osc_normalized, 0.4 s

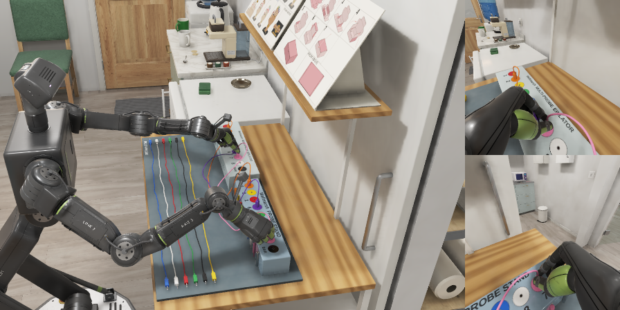R 706 -359 117, 48 35 -81, 61 -79 1, 0, tips 17 38 125, 16 54 126, 7 43 68, -10 41 60, -22 40 55. L 706 137 117, 57 -16 -80, -27 -96 0, 0, tips 18 -38 126, 16 -54 126, 7 -44 67, -10 -41 60, -21 -41 54. Base. Camera 342 -1471 1148, 18 82 -54, 98 -20 2

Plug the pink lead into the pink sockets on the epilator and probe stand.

[0.015, 0.013, 0.074, 0.000, 0.000, 0.000, 1.00, 0.000, 0.000, 0.000, 0.000, 0.000, 0.000, 0.000, 0.006, -0.005, 0.000, 0.000, 0.000, 0.000, 0.000, 0.000, 0.024, -0.012, 0.070, 0.000, 0.000, 0.000, 1.00, 0.000, 0.000, 0.000, 0.000, 0.000, 0.000, 0.000, 0.000, 0.000, 0.000, 0.000, 0.000, 0.000, 0.000, 0.000, 0.000, 0.000, 0.000]
